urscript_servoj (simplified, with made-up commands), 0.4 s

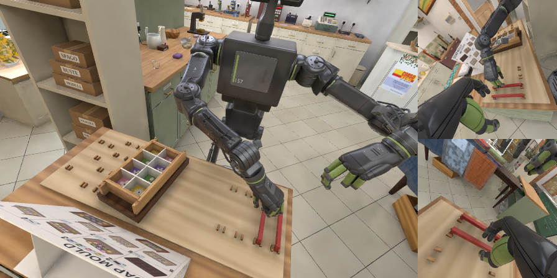R joints 76 -4 -85 53 94 -54 -34, 519 165 87, 0 0 -100, 11 99 0, 26, tips 15 26 125, 24 67 126, 6 67 125, -10 40 66, -21 39 59. L joints 61 62 -37 92 99 -88 -36, 481 320 251, 0 0 -100, -47 88 0, 60, tips 15 -9 125, 24 -84 125, 6 -84 126, -10 -40 66, -21 -39 59. Torso joints 457. Base. Camera 926 52 647, -75 -18 -64, -31 95 10
right: servoj([1.3195, -0.0682, -1.4803, 0.9327, 1.6467, -0.9442, -0.5873])
right: rq_move(186)
right: set_thumb([0.015, 0.026, 0.125])
right: set_index([0.024, 0.067, 0.126])
right: set_middle([0.006, 0.067, 0.125])
right: set_ring([-0.010, 0.040, 0.066])
right: set_little([-0.021, 0.039, 0.059])
left: servoj([1.0637, 1.0750, -0.6420, 1.6105, 1.7323, -1.5273, -0.6301])
left: rq_move(94)
left: set_thumb([0.015, -0.009, 0.125])
left: set_index([0.024, -0.084, 0.125])
left: set_middle([0.006, -0.084, 0.126])
left: set_ring([-0.010, -0.040, 0.066])
left: set_little([-0.021, -0.039, 0.059])
set_torso([0.457])
set_base([0.000, 0.000, 0.0000])

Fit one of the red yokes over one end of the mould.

right: servoj([1.2950, -0.1468, -1.4508, 0.8035, 1.6822, -0.9734, -0.7353])
right: set_thumb([0.015, 0.027, 0.125])
right: set_little([-0.022, 0.040, 0.059])
left: servoj([1.0644, 1.0738, -0.6424, 1.6114, 1.7318, -1.5271, -0.6284])
left: rq_move(93)
left: set_thumb([0.015, -0.008, 0.125])
left: set_index([0.023, -0.084, 0.125])
left: set_middle([0.006, -0.085, 0.125])
set_base([0.000, 0.000, 0.0001])
